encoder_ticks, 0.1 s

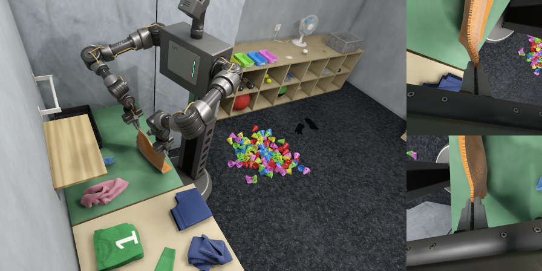R joints 74 24 -106 114 -65 -10 90, 351 -112 977, -20 18 -96, 98 -5 -22, 3. L joints 85 15 -124 110 -58 -4 89, 361 140 964, -22 1 -98, -97 6 22, 3. Torso joints 935. Base. Camera 1062 803 2058, -61 -39 -69, -64 75 15
2893,2325,842,3348,1313,1934,3077,3,3010,2218,642,3298,1383,2006,3055,3,935,0,0,2048

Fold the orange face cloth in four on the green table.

2879,2321,837,3282,1333,1922,3011,0,2996,2206,627,3230,1402,2000,3008,0,934,0,0,2048
